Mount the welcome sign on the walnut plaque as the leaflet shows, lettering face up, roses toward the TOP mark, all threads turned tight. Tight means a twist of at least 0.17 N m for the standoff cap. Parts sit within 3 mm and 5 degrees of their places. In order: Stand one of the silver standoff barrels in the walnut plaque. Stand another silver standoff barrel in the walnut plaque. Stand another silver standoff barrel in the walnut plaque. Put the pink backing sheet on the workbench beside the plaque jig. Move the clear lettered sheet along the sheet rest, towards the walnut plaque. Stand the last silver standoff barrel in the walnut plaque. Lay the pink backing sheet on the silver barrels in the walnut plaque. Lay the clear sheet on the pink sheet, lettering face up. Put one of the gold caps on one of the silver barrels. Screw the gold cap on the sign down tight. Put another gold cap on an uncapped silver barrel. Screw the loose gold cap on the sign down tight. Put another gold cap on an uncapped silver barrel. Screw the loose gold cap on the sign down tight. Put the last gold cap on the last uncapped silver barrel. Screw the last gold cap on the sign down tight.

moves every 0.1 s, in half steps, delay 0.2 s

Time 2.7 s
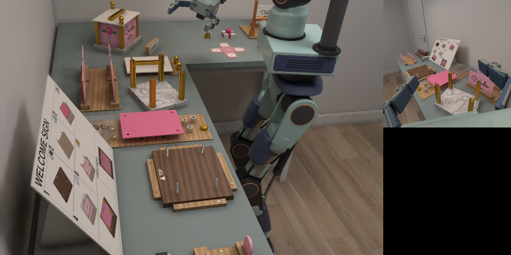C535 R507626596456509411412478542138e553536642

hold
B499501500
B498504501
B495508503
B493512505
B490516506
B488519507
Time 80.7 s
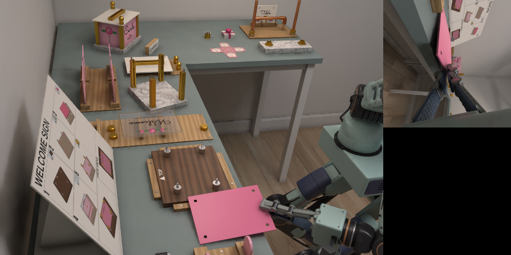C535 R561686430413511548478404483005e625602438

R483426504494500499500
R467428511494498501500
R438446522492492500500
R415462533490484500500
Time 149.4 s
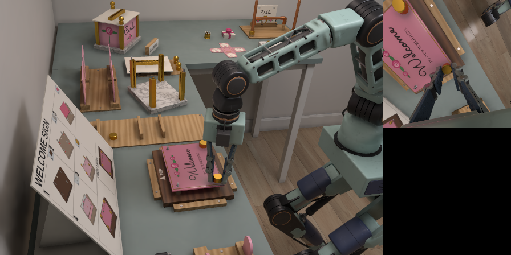C535 R530676447500600499597500475023e609579475

R507498508502622500500
R507498508502622498500
R507498506502622498500
R507498506502622498500e513514468
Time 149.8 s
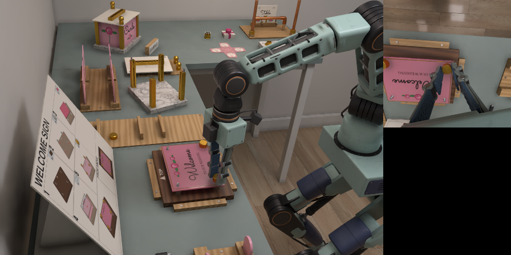C535 R529676447499600499541499409023e611580470

R507498504500622500500e513514466
R507498504500620500500e513514466
R507498504500620500500
R508496502500620500500
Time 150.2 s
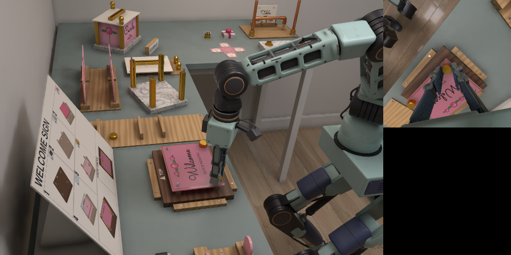C535 R529676448499600499464499407023e613583464

R506496501500620500500
R506496501500624500500e510524463
R506496501500622500500
R504496499500608500500
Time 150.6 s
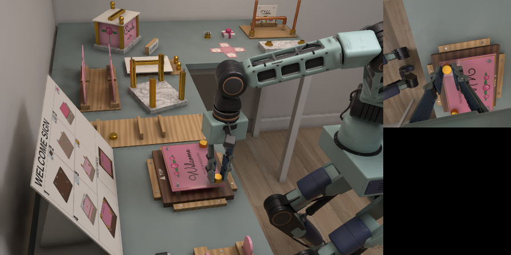C535 R530676448499600500405499470023e615586457

R504496501500566500500
hold
hold
R502496500502502500510
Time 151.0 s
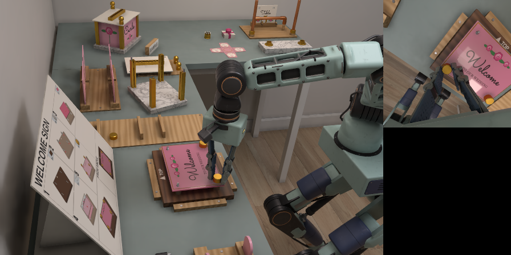C535 R530676448500600500409500541023e617591451

R502496500502502500508
R502496498500500500500
hold
hold
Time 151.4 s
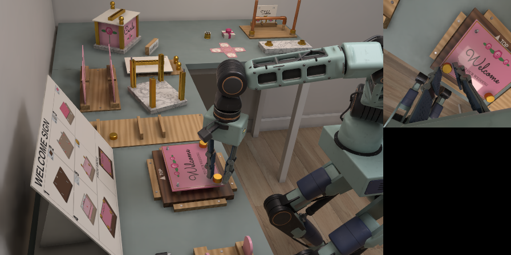C535 R530675448500600500410500543031e617591451

R500502500500468500500
R500502502500420500500
R500500502500390498500e494480527
R500498500500380498500
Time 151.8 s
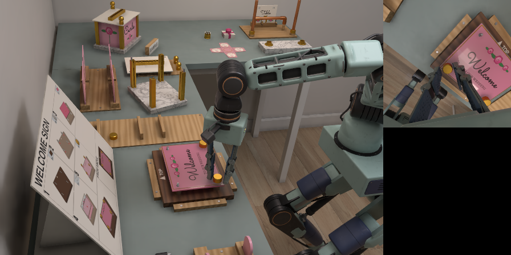C535 R530676448500600500404500527031e617590452

R500500498500380498500
R500498500498382500500
R500500500498380498500e492484529
R500500500500380498500
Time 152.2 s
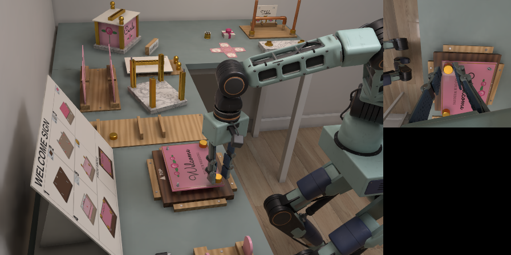C535 R530676448500600500419500442031e615586458

R500502498500378500500
R500500502500380500500
R500500502500382498500
R500500500500382498500e489494522
